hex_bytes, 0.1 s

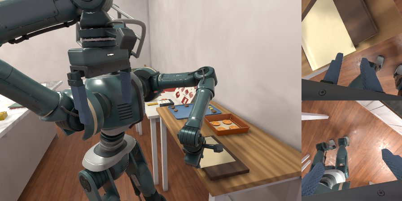R -96 131 346, 0 100 0, -53 0 -85, 110. L 176 490 605, 30 84 45, -46 54 -70, 34. Base. Camera 563, -2 33 94, 100 5 0

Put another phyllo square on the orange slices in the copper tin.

8008008008008008000007FA80F88D800800800B13800800800
